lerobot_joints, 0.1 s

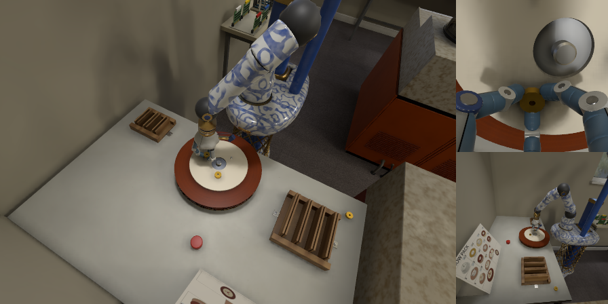R joints -37 41 -52 130 58 37 -56, 405 -45 84, 0 0 -100, 100 -4 0, 20, tips 0 -18 145, 16 9 145, -15 9 145. Torso joints 580. Base. Camera 819 199 810, -53 -20 -82, -46 88 8
{"j1.pos": -36.8, "j2.pos": 40.6, "j3.pos": -51.7, "j4.pos": 129.7, "j5.pos": 57.8, "j6.pos": 37.3, "j7.pos": -56.2, "grip.pos": 14, "thumb_x.pos": 0.0, "thumb_y.pos": -17.6, "thumb_z.pos": 145.3, "index_x.pos": 15.9, "index_y.pos": 8.8, "index_z.pos": 145.5, "middle_x.pos": -15.1, "middle_y.pos": 9.0, "middle_z.pos": 144.8, "t1.pos": 579.5, "forward.pos": 0.0, "left.pos": 0.0, "turn_left.pos": 0.0}

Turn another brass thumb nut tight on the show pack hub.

{"j1.pos": -40.5, "j2.pos": 43.9, "j3.pos": -56.6, "j4.pos": 129.7, "j5.pos": 62.1, "j6.pos": 41.0, "j7.pos": -32.4, "grip.pos": 3, "thumb_x.pos": 0.0, "thumb_y.pos": 3.6, "thumb_z.pos": 133.0, "index_x.pos": -11.5, "index_y.pos": -6.5, "index_z.pos": 126.1, "middle_x.pos": 10.7, "middle_y.pos": -6.9, "middle_z.pos": 125.9, "t1.pos": 579.3, "forward.pos": 0.0, "left.pos": 0.0, "turn_left.pos": 0.0}
